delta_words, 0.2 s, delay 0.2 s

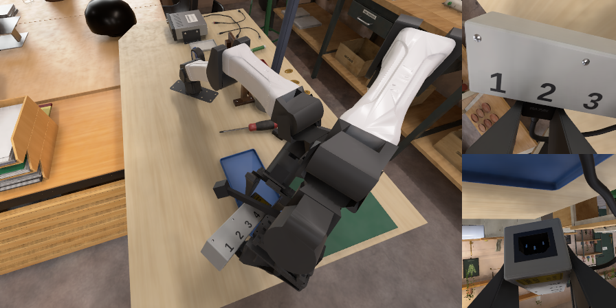R 50 469 169, -59 48 -65, 77 11 -62, 50. L 29 431 73, -28 90 -35, 54 44 71, 29. Camera 553, -1 82 57, 100 1 0

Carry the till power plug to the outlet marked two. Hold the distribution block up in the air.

R right 3 away 1 tipaway 0 close 10 L away 2 tipaway 2 cw 2 tipleft 2 close 10
